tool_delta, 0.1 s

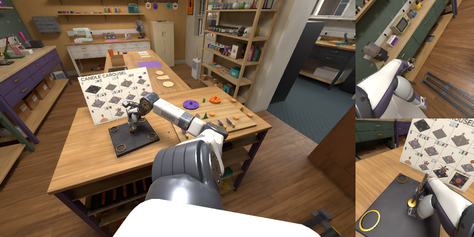R -257 509 591, -29 92 -26, -59 4 81, 22, tips 15 21 124, 15 73 125, 6 43 71, -10 39 64, -21 39 58. L -549 329 -314, 0 100 0, 99 0 -16, 96, tips 15 12 123, 21 -106 124, 4 -106 125, -13 -107 122, -28 -104 102. Base. Head -81 37. Camera 576, 0 61 80, 100 0 0

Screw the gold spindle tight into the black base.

R500500501501500493499t500501500i500500500m500500501r500500500l500500500 L500500500 B500500500 E501500
